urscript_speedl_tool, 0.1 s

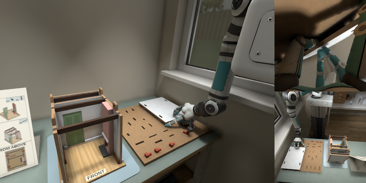R 264 425 721, -42 61 67, -32 -79 52, 14, tips 0 -21 146, 109 -35 132, 7 9 146, -7 10 147, -111 -36 131. Base. Camera 469, 2 36 93, 100 -5 0

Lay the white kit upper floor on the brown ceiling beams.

speedl(in_tool([0.013, 0.022, -0.013, 0.03, -0.05, 0.01]), a=5)
rq_move(255)
set_thumb([0.000, 0.000, 0.000])
set_index([-0.016, 0.006, 0.015])
set_middle([-0.004, -0.014, -0.005])
set_ring([0.005, -0.011, -0.005])
set_little([0.000, 0.000, 0.000])
set_base([0.000, 0.000, 0.00])
